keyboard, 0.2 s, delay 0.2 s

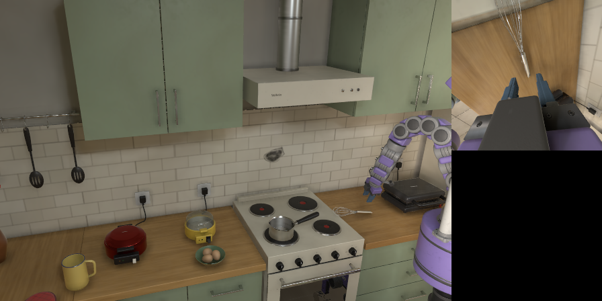R 813 969 1810, -3 90 43, -14 -43 89, 40. Base. Camera 1129, 0 35 94, 100 1 0

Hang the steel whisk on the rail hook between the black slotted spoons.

> a2 f30 w11 l2 z13
